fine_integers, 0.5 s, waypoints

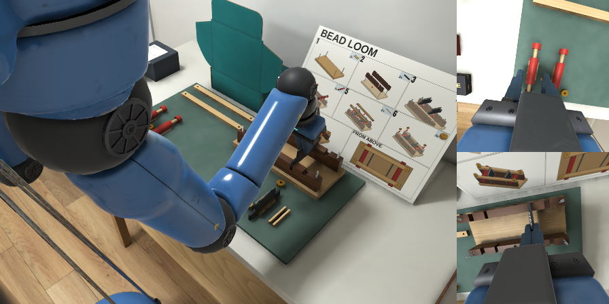R 598 -138 98, 34 0 -94, 0 -100 0, 5. L 436 315 74, 36 0 -93, -1 -100 0, 40. Base. Camera -16 -481 734, 51 51 -69, 70 -72 -1
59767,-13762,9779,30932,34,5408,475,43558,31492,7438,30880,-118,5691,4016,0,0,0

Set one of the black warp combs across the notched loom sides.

59725,-13743,8577,30933,34,5412,2175,43551,31492,7441,30879,-118,5693,4015,0,8,0
